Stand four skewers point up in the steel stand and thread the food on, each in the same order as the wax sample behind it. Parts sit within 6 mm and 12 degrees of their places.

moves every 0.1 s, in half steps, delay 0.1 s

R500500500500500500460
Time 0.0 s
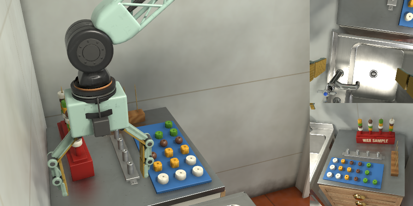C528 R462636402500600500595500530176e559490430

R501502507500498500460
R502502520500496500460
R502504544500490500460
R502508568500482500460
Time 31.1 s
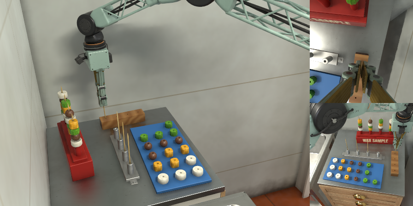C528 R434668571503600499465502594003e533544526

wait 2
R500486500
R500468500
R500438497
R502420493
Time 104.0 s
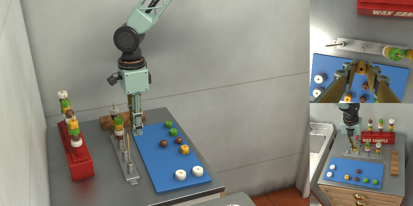C528 R473664508500600500470500595028e554495490

R496474498
R493450498
R487432498
R482424495
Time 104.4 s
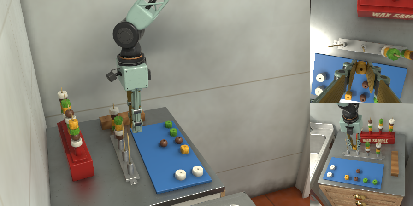C528 R473659508500600500470500595028e556492489

R478430493
R464454490
R453480486
R457512488
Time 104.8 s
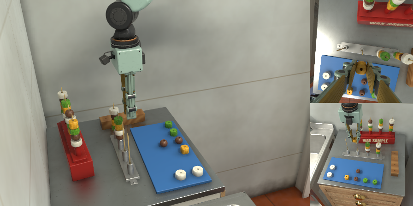C528 R468644506500600500470500595028e559488487

R474526492
R489532497
R496536498
R500552500
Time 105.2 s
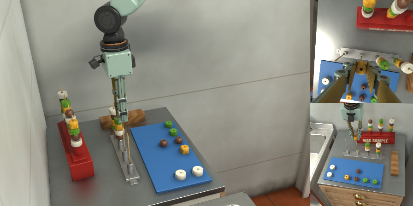C528 R462648504501600500470500595028e554493486

R500570500
R500590500
R500596500
R500592500
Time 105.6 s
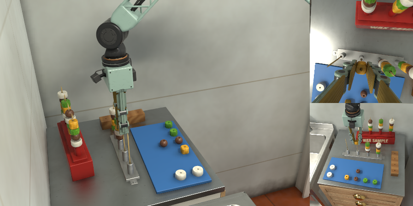C528 R461662504501600500470501595028e548500487

R500578500
R501554499
R503532500500500503511
R500512500
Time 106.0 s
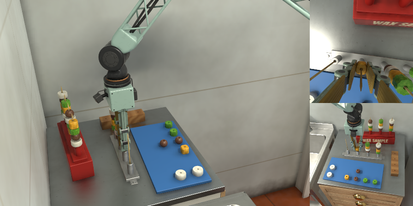C528 R461679504501600500470501595028e541509489

R499502501501500501500
hold
hold
hold
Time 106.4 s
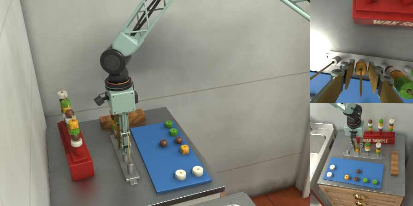C528 R461680504500600500470500595039e541510489

hold
hold
R514500504
R532500509500500500513
R560498522
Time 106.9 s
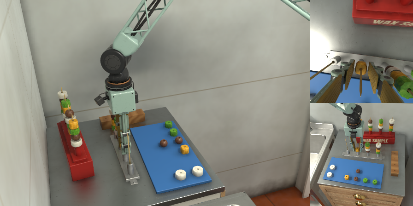C528 R462680504500600500470500595039e541509489

R577496535
R586498554
R584498570
R581502578500502497500
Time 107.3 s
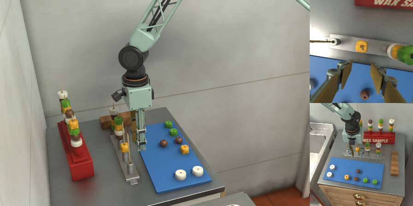C528 R477680512499600500470499595052e548502494

R579500579
R578502581500502497500
R578502581500502497500
R574502576500502497500
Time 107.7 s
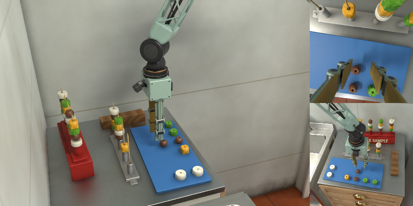C528 R493680528498600500471500596052e556497506

R567500569502502496500
R550502552502502496500
R532502533
R516500515
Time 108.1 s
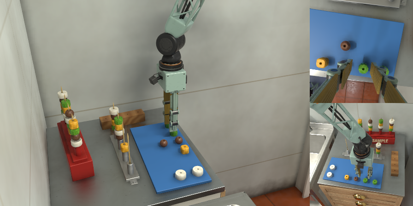C528 R507680543499600499472501596052e563495517

hold
hold
hold
R500512500
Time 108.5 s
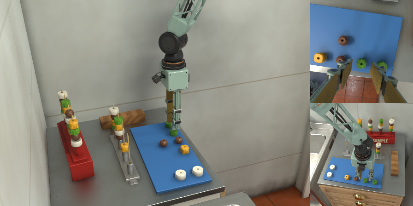C528 R509680545500600499472500596052e564494518

R500524500
R500536500
R500540500
R500538500
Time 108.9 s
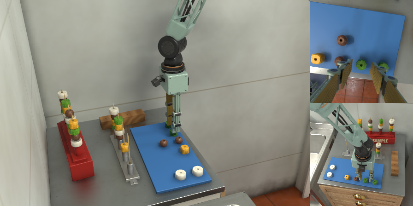C528 R509685545500600500472500596052e561498519

R499530499
R500514500
hold
R500500500
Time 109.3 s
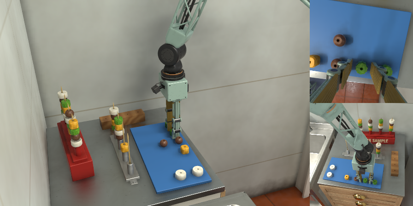C528 R509691545500600500472500596052e558502520

R500500500500502500474
hold
R500500500500500500500
hold
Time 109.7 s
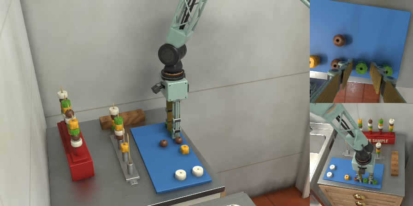C528 R509691545500600500473500596043e558502520

hold
hold
R500500500500500500495
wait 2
R500486500
R499468499
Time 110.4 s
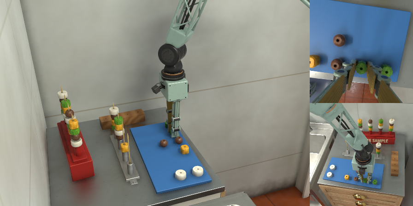C528 R509691545500600500473500596030e558502520

R491440490
R478424479
R457432455
R437450436499498499500
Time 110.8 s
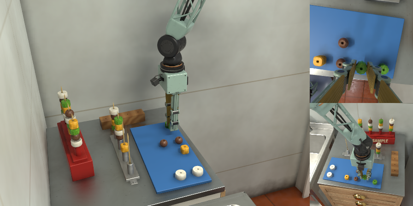C528 R507680543499600500473500596030e563494516

R425466425
R422470422500498500500
R422474422499498501500
R423474421499496501500
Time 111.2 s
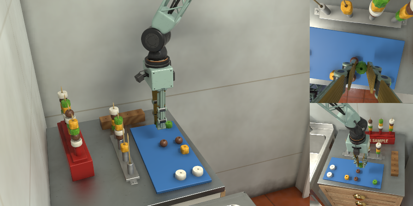C528 R493671528501600501472499596030e560492503

R426474424
R431476430
R449484449
R469490469
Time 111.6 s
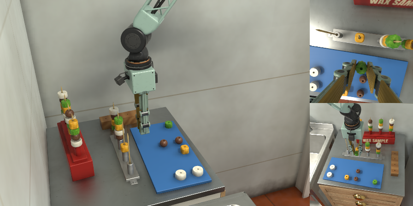C528 R478665512501600501470499595030e554494492

R485496486
hold
R501500501
hold
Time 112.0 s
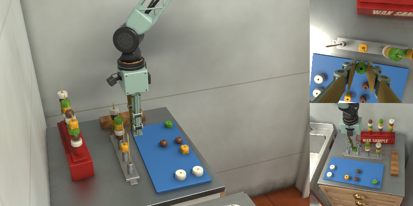C528 R473664508501600501470500595030e553495489

hold
hold
R499490499
R496474498
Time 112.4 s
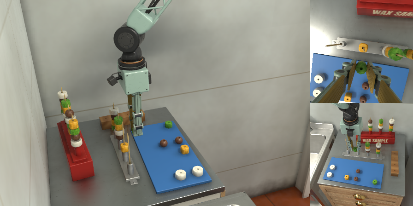C528 R473664508500600500470500595030e554494490

R492450497
R488432495
R482424495
R478430493
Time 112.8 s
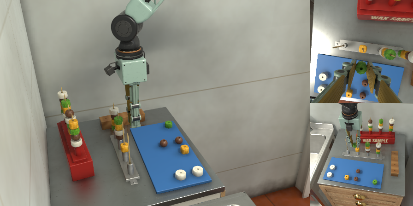C528 R472652507500600500470500595030e557490488

R464456490
R453480486
R457510488
R474524492
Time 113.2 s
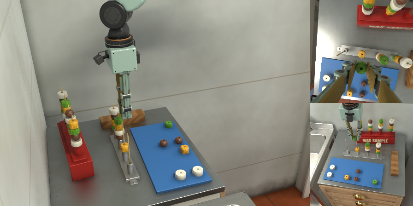C528 R464644505501600500470500595030e558489486

R489530497
R497532500
R500540500
R500552500
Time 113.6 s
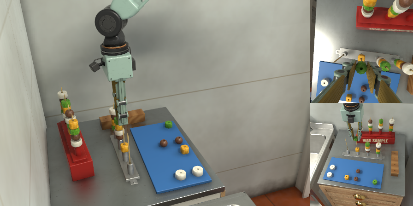C528 R462650504501600500470500595030e553494486

R500572500
R500582500
R500576500
R500562500
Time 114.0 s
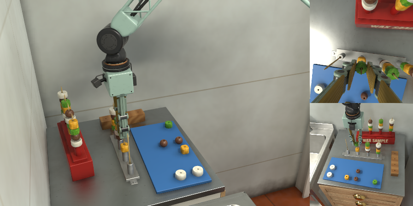C528 R462666504501600500470500595030e547501487

R501538501
R500522500500498503511
R500508500
hold
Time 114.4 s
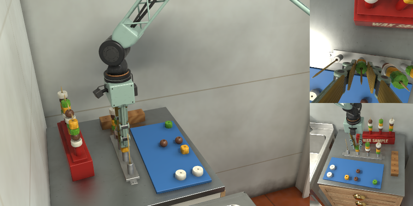C528 R462673504500600500469500595030e544506488

hold
hold
hold
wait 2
R514500504
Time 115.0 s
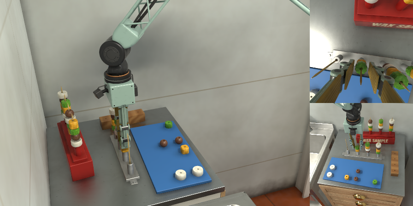C528 R461673504500600500469500595041e544506488

R531500507500500500510
R558498510
R578498505500502500500
R590504481
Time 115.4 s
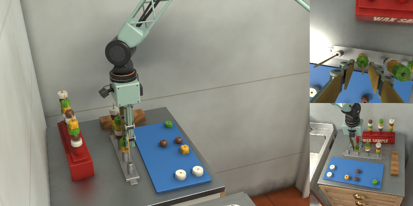C528 R468673506500600500469500595045e547502489

R587510454
R586516434500502497500
R583516431
R584516429
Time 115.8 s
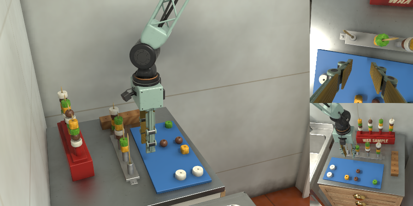C528 R486675498498600500471499596051e553494485

R582516429499502496500
R579516432
R571514439
R555510456
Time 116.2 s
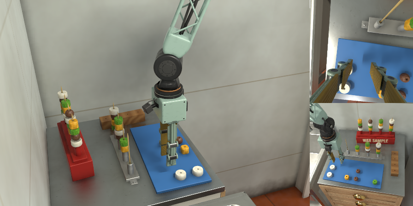C528 R503679484498600501472499596051e557489477

R534508472497502497500
R513504488
R504502496
hold
